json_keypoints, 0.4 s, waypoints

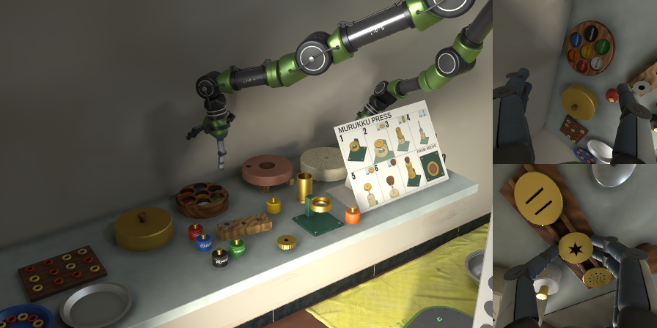R 595 -248 24, 0 0 -100, -68 -73 0, 46, tips 0 -31 145, 12 31 146, -12 32 146. L 732 483 240, 48 0 -88, -88 0 -48, 126, tips 0 75 145, 12 -74 147, -12 -74 147. Base. Camera -572 1632 1061, 62 -64 -45, -73 -69 -4
{"right": {"points": [595.7, -247.4, 144.5, 617.9, -223.6, 24.4, 573.1, -271.4, 24.6], "thumb": [0.0, -31.4, 145.0], "index": [11.5, 31.1, 146.4], "middle": [-11.5, 31.6, 146.4]}, "left": {"points": [674.6, 483.7, 345.9, 667.6, 483.4, 205.6, 796.0, 483.5, 275.3], "thumb": [0.0, 75.2, 145.4], "index": [11.5, -74.1, 146.5], "middle": [-11.5, -74.1, 146.5]}, "base": [0.0, 0.0, 0.000]}

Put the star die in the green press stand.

{"right": {"points": [596.0, -247.0, 160.5, 613.0, -228.8, 40.5, 578.9, -265.1, 40.5], "thumb": [0.0, -15.7, 140.3], "index": [11.5, 17.0, 143.4], "middle": [-11.5, 17.6, 143.4]}, "left": {"points": [675.0, 483.9, 345.7, 668.1, 483.6, 205.4, 796.5, 483.7, 275.2]}, "base": [0.1, 0.1, 0.000]}
